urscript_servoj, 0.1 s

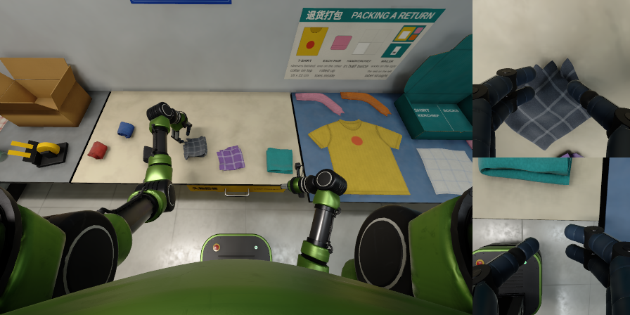R joints 20 -22 125 39 -100 64, 376 -247 879, 35 -7 -93, 10 -99 11, 26, tips 0 -21 145, 12 22 146, -12 22 146. L joints 9 23 73 27 -70 131, 646 270 857, -5 3 -100, 80 -59 -6, 32, tips 0 25 145, 12 -24 147, -12 -24 146. Torso joints 678. Base. Head 0 62. Camera 97 0 1665, 47 0 -88, 0 -100 0
servoj([0.3457, -0.3818, 2.1738, 0.6760, -1.7470, 1.1229]) # right
rq_move(202) # right
set_thumb([0.000, -0.021, 0.145]) # right
set_index([0.012, 0.022, 0.146]) # right
set_middle([-0.012, 0.022, 0.146]) # right
servoj([0.1597, 0.4004, 1.2685, 0.4701, -1.2272, 2.2887]) # left
rq_move(190) # left
set_thumb([0.000, 0.025, 0.145]) # left
set_index([0.012, -0.024, 0.147]) # left
set_middle([-0.012, -0.024, 0.146]) # left
set_torso([0.678])
set_base([0.000, 0.000, 0.0000])
set_head([0.0001, 1.0836])

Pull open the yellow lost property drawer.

servoj([0.2172, -0.4345, 2.2029, 0.6024, -1.7162, 1.0465]) # right
rq_move(191) # right
set_thumb([0.000, -0.025, 0.146]) # right
set_index([0.012, 0.024, 0.147]) # right
set_middle([-0.012, 0.024, 0.146]) # right
set_base([0.000, 0.000, 0.0002])
set_head([0.0028, 1.0831])
